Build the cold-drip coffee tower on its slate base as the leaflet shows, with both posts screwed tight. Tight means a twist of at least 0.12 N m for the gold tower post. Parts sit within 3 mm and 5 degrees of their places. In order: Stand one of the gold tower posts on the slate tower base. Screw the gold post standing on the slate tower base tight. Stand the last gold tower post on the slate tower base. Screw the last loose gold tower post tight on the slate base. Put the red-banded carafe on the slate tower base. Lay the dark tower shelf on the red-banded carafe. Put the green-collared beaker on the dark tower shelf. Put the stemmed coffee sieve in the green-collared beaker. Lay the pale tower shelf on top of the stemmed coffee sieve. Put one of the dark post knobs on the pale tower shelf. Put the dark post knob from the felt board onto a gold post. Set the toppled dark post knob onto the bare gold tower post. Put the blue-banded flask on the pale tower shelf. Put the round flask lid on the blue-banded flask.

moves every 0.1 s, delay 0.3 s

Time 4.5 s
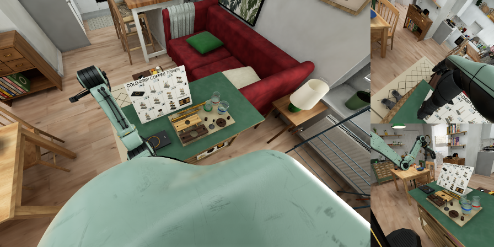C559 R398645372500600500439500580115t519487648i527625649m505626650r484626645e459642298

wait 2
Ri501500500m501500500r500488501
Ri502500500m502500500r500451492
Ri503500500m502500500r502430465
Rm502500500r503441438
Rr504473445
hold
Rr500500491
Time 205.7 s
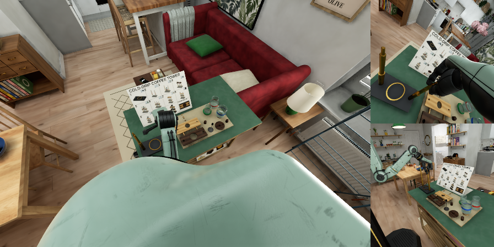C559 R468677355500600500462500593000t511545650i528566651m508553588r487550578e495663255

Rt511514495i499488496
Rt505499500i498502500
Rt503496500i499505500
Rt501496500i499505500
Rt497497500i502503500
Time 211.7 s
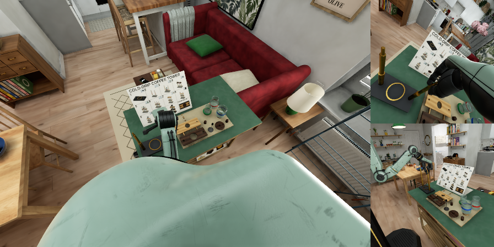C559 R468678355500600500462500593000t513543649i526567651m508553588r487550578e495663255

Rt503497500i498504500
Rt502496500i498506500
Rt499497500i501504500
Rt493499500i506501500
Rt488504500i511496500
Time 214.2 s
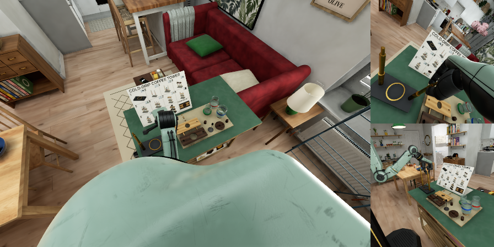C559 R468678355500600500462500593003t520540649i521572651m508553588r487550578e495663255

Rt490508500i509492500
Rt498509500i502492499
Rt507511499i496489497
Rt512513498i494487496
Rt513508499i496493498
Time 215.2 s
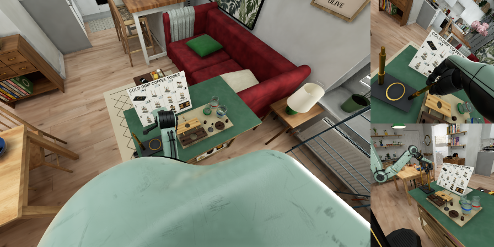C559 R468677355500600500462500593000t510546650i530564650m508553588r487550578e495663255

R500500500i496491497
Rt512514496
hold
Rt508513496
Rt507506498i500496498
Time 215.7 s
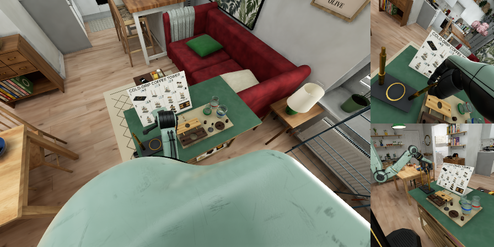C559 R468678355500600500462500592000t513543649i524567650m508553587r487550578e495663255

Rt507497500i499505500
Rt506495500i498507500
hold
Ri500503500
Rt499499500
hold
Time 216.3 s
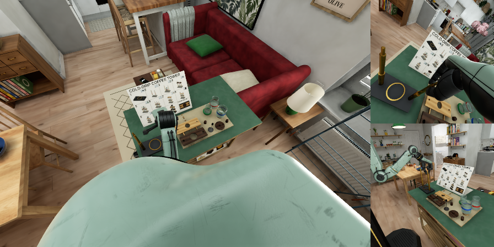C559 R468678355500600500462500593004t519540649i521572651m508553588r487550578e495663255

Rt500500499
Rm500500502r500499501
hold
Rt500499501r500499501
Rt500495502i500506501m499500504
Rt500482503i500519503m499500520
Rt500465502i504534502m498522547
Rt500460499i506534500m498558554
Rt501471497i507528496m501569536
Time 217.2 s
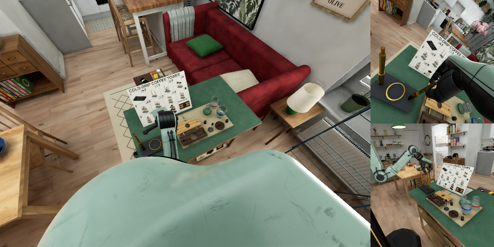C559 R468678355500600500462500593012t519534650i521579651m508553592r487548579e495663255

Rt500483496i506515497
Ri504509497m502521500
Rt500496499m501507500
R500499500t500502500i501499500m501498500
R500491500t500506501i500494501m500493500
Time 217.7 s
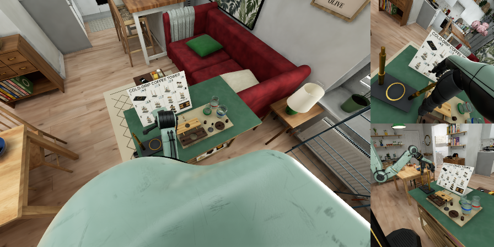C559 R468678355500600500462500593113t520489648i530622650m508621650r487548579e495663255

R500481500t500510501i500491501m500489500
R500474500t500511501i500490500m500489500
R501471501i500490500m500489500
R504473503t500506500i500490500m500489500
R509477507i500489500m500489500
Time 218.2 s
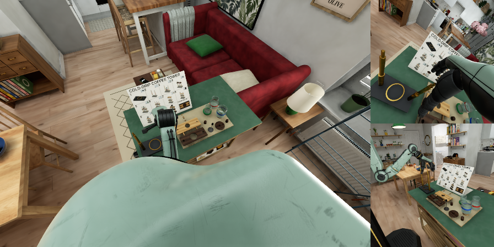C559 R468672355500600500462500593102t519494648i531616650m508616650r487548579e494663259

R516481513t500502498i500489500m500490500
R524482518499500500500t500505500i500489500m500490500
R530483523t500508500i500490500m500489500
R532483525t500510500i500489500m500489500
R530485523t500511500i500489500m500489500
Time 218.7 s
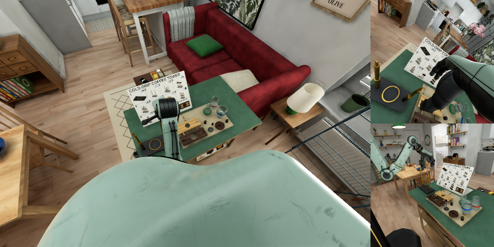C559 R474659359500600500462500593076t520504649i531599650m508598650r487548579e495660273

R526487518t500511500i500494500m500495500
R519490514t500511500i500495500m500496500
R513493510t500511500m500498500
R507496505t500502500i500499500m500499500
Rt500507499i500495499m500495499r500500499
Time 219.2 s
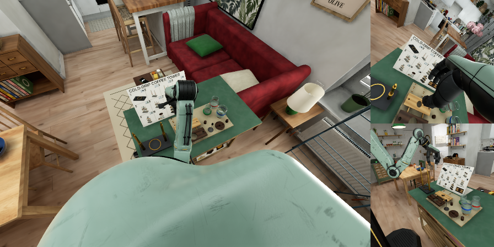C559 R489650371500600499462500593046t520519649i531584650m508584650r487548579e500655287

Rt500501500i500499500m500499500r500500501
Rt500505500
Rt500508498i500498499m500498499r500500499
R500503500t500503500i500501500m500501500r500500499e500503500
R500510500r499500500e500510500
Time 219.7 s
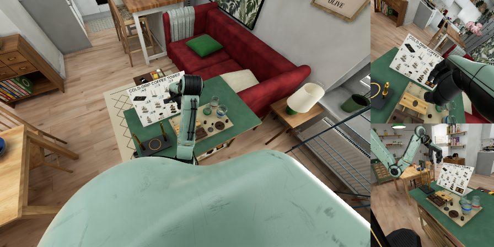C559 R492649373500600500462500593033t520528649i531580650m508580650r487548580e501654289

R500517500r500500501e500517500
R500522500e500521498
R500525500e500522496
R500524500e500521497
R500520500e500520499
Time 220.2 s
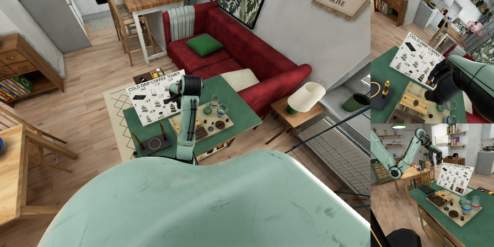C559 R492649373500600500462500593031t520531649i531581650m508581650r486548580e501655289

R500518500e500519500
R500518500e500519500
R500518500e500519500
R500518500e500519500
R500519500e500519500
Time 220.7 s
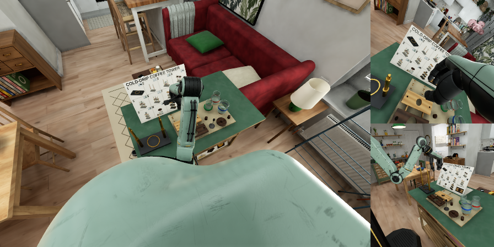C559 R492651373500600500462500593031t520531649i531581650m508581650r487548580e501656288

R500518500e500519501
R500515500e501519503
R500509500e501514505
hold
hold
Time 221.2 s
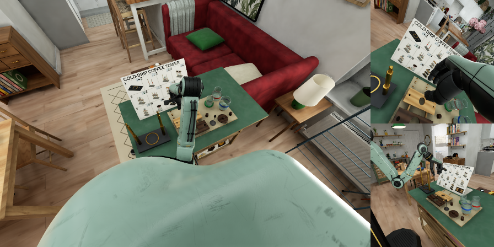C559 R492651373500600500462500593031t520531649i531581650m508581650r487548580e501656288

hold
hold
hold
R497504497499499504500
R494508494497499507500
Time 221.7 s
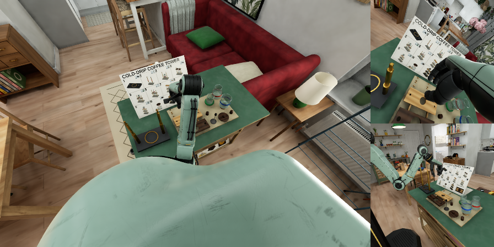C559 R492649373500600500462500593031t520531649i531581650m508581650r487548580e501654289

R492511492496499510500
R490514490495498512500
R489517488494497514500
R488517488493498515500
R488517488493498515500
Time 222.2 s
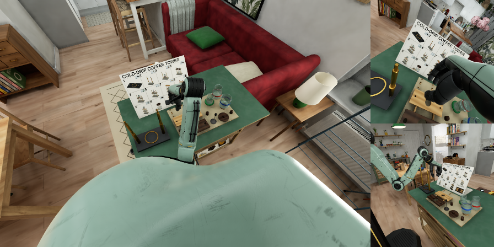C559 R489652371491599496461500592031t520531649i531581650m508581650r487548580e502655287

R488517488494498515500
R489516489494498513500
R491514491495498511500
R493511493496499508500
R495507495497499506500
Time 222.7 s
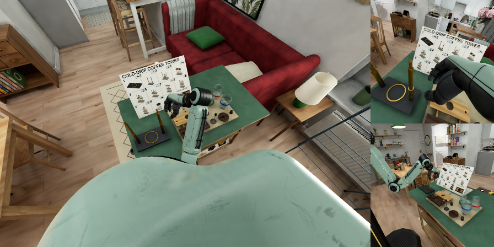C559 R482661363464592483457500590031t520531649i531581650m508581650r487548580e503658279

hold
hold
R500500500
hold
R499502500
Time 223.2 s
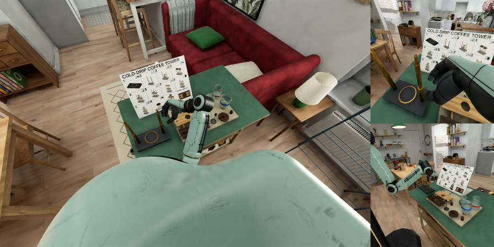C559 R478666360453585476454500589031t520531649i531581650m508581650r487548580e503659275

R494508497
R489514494
R486517493
R485518493
R487517494
R490513495
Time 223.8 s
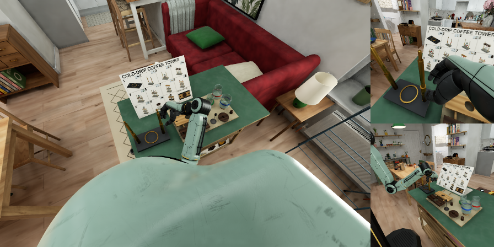C559 R474671358453585476454500589031t520531649i531581650m508581650r487548580e501661271

R494507497
hold
hold
Rt500502500i500498500m500499500
Rt500506500i500495500m500495500
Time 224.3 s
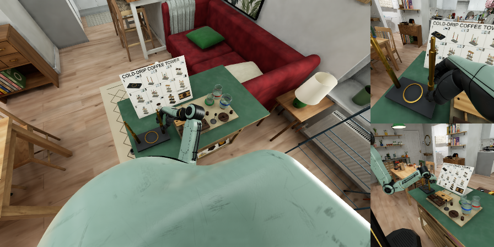C559 R469677356453585476454500589031t520531649i531581650m508581650r487548580e499662266

Ri500495500
Rt500505500i500495500m500495500
Rt500504500i500495500m500495500
Rt500499500i500495500m500495500
Rt500499500i500495500m500495500
Ri500494500m500495500
Ri500494500m500499500
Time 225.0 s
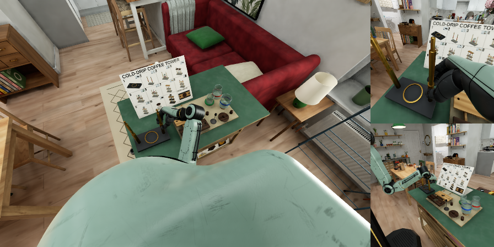C559 R469677356453585476454500589019t520537649i531575650m508575650r487548580e499662266

Ri500494500m500501500
Rt500506499i499498499m500497499
Rt501514496i498495497m500493497r500500497
Rt501517495i498493496m499491496r500500496
hold
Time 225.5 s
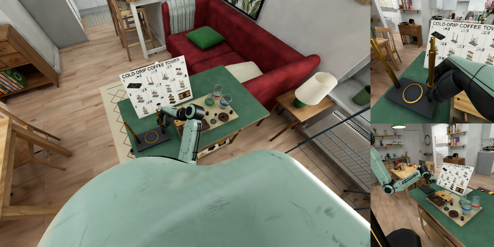C559 R469677356453585476454500589015t520535649i531568651m508571650r487548580e499662266

Rt501514496r500500496
hold
Rr500500497
R501500500500501500500r500501497
R501500499500508500500
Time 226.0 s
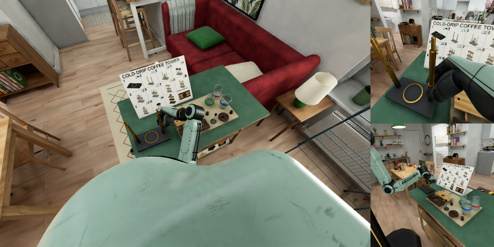C559 R469677356453585476454500589011t520538648i531568650m507570649r487548575e499662266

R501499499500515500500m500493497r500501497
R501499498500518500500t502516495i498492497m500492497r500501497
R501500498500518500500t502514496i499493498m500492497
R501500498500518500500r500501498
R501500498500518500500t504515496i498492497m500490496r500502499
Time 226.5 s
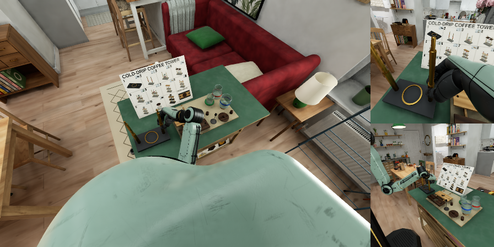C559 R469677355450585481465500594011t519539648i531567650m507570649r487550571e498663261

R501500498500518500500t505517495i498491497m499488495
R501500498500518500500t506519494i497490496m499487494
R501500498500518500500t507519494
R501500498500517501500
R501500499500511501500t508519494m499486493
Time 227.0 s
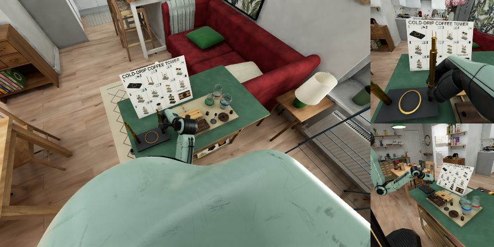C559 R469677355447585501502500600010t516540648i531567650m508571651r487552568e496664244

R501500499500504500500
hold
Rt509518494
hold
Rt510518494
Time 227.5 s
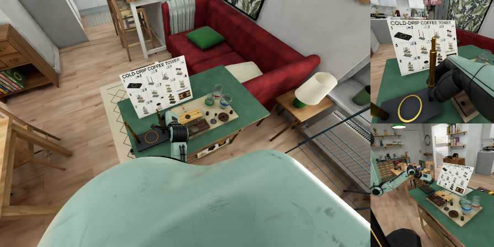C559 R469677355448585512522500598010t516540647i531567650m508572651r487552568e496663238

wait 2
Rt505509498i499495498m500492497
Rt499500500i500499500m500500501
Rt500499500i500501500m500501500
hold
Rt501500499i499500499m500501499
Rt500499500i499500500
Rt500495500i499504500m500505500r500500501
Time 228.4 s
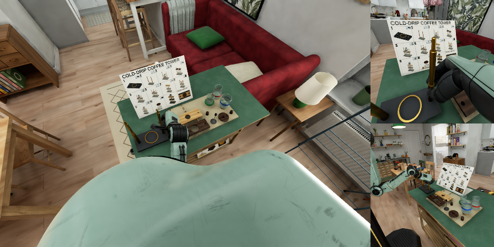C559 R469676355448585512522500598014t515538648i531569651m508573651r487552568e496663238

Rt502490501i500513499m500508500r500498505
Rt503492501i500516499r500499506
Rt503496501i500509500r500499506
Rt502500500i500501500m500501499r500499506
Rt501502500r500498505
Rr500498504
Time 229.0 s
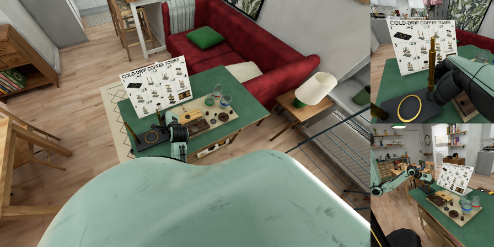C559 R469677355448585511522500598034t518529648i530584650m508581651r487551573e496663238

hold
hold
R500500501500493500500
R500500502500485500500
R501500503500482500500
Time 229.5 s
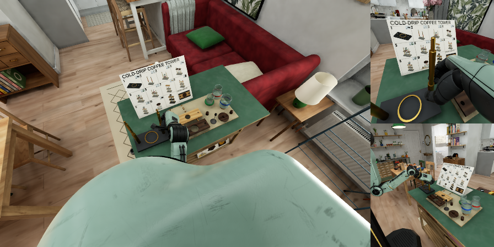C559 R469677355448585511522500598032t519531648i530582650m508582650r487548579e496663238

R501500503500482500500
R500500503500482500500
R499500502500482500500
R500499502500482500500
R500499502500482500500
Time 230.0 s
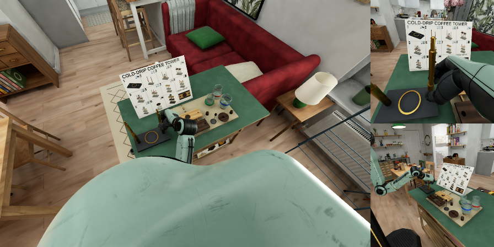C559 R469677355447585495489500599032t519531648i530582650m508582650r487548579e496664250

R500500503499482500500
R499500502499484500500
R500499501500490500500
hold
R500500500
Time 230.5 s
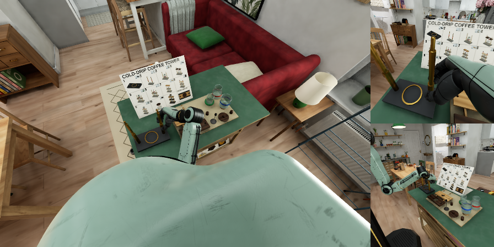C559 R469677355452585477457500590032t519531648i530582650m508582650r487548579e499662265

hold
Rt500501500m500499500
Rt500504500i500496500m500495500
hold
Rt500504500i500496500m500495500
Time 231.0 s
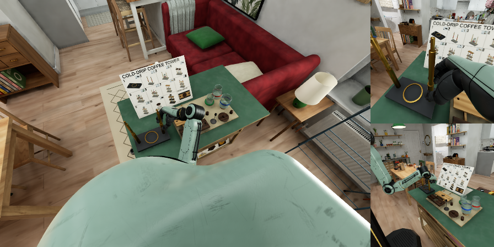C559 R469677356453585476454500589032t519531648i530582650m508582650r487548579e500662266

Rt500503500i500496500m500495500
Rt500503500i500496500m500495500
Rt500503500i500496500m500495500
Rt500499500i500496500m500495500
Ri500496500m500495500
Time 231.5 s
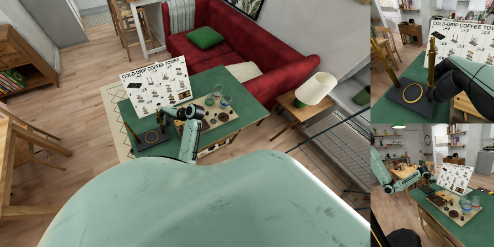C559 R469677356453585476454500589019t520536648i530576650m508573650r487548579e500662266

Ri500496500m499500500
Ri500496500m500501499
Ri500495500
Rt500503499i500499499m500498499
Rt501510498i499496498m500494499r500501498
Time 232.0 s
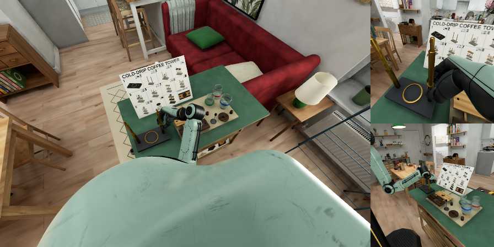C559 R469677356453585476454500589016t520535648i531570650m508571650r487548579e500662266

Rr500500496
Rt501511497i499495498m500495498
Rt501512497i499494498m499494497r500500497
Rt501513497m499493497r500500497
Rr500500497
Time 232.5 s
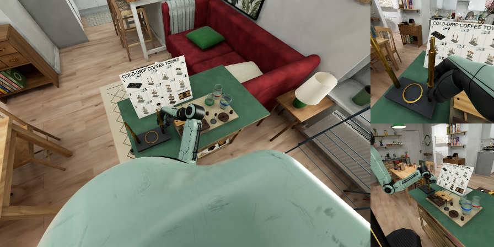C559 R469677356453585476454500589013t520538648i530569650m508569650r487548576e499662266

Rt501513496i499494498r500501497
Rr500501497
hold
Rr500501497
R500500500
hold
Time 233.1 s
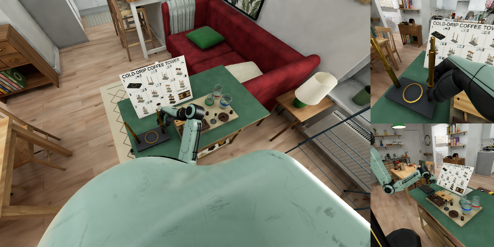C559 R469677356453585476454500589012t520538648i531569649m508569650r487549571e499662266

Rm500493497r500502498
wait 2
R500500499500507500500
R501500498500514500500
R501500498500516500500t501514496m499492496
R500500498500516500500t502512497m499492496
R500500498500516500500
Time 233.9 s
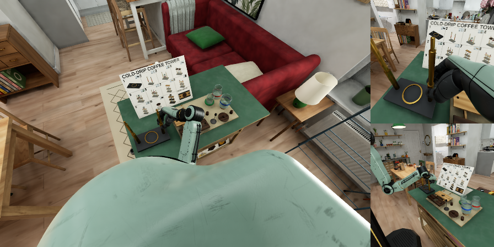C559 R469677355451585481464500593012t519538648i531569649m508570650r487552567e498663261

R500501498500516500500t504513497m499491496
R500501498500516500500t505515496i498493498m500490496
R499501498500515500500t506517495i498492497m500489495
R499501499500510500500t507517495i498491497
Ri498490496m499488494
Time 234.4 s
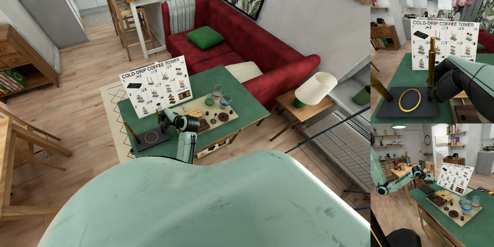C559 R469676355447585496494500600011t516540648i531569650m508570650r487552567e496664249

hold
hold
hold
Rt509517495
hold
hold
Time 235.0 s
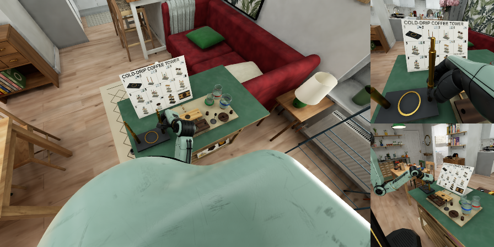C559 R469676355447585501502500600010t516540647i531569650m509570650r487552567e496664246

Rt505509498i499495498m499494497
Rt499500500i500499500m500499500
Rt500499500i500501500m500501500
hold
Rt501500500i500501500m500501500
Rt501499500i500501500m500501500
R500500500t501495500i500506500m500506500r500500501
Rt503490501i500511500m500512500r500498505
Rt503492501m500510500r500496508
Rt502497501m500504500r500497508
Rt501501500r500499507
Rt501502500i499500500
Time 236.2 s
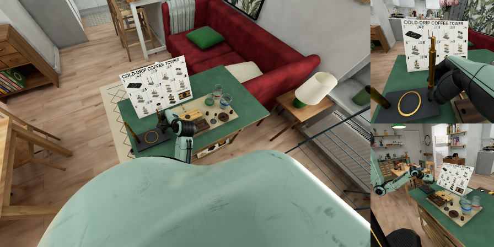C559 R469677355447585501502500600030t517531648i531579650m508580650r487551570e496664245

Rr500500503
hold
hold
R505493500
R511487500
R515483500
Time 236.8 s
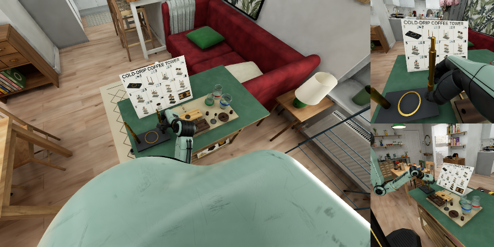C559 R469677355447585501502500600032t519531649i530582650m508582650r487548579e496664245

R516482499
R515483499
R512486500
R507492500
hold
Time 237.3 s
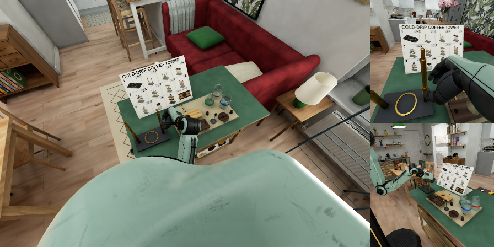C559 R476669355447585502503500600032t519531649i530582650m508582650r487548579e497664250

hold
hold
R508500508500501499500t500496500i500504500m500503500
R518501517500502497500t500493500i500507500m500507500
R526502525499503495500t500490500i500510500m500510500
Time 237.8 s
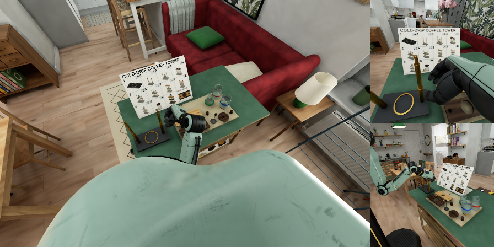C559 R479666355447585501502500600032t519531649i530582650m508582650r487548579e497664252

R531502531499505493500t500489500i500510500m500511500
R535501535500505493500t500491500i500508500m500508500
R537501536500505492500
R537502536499505492500
R537502536499505492500
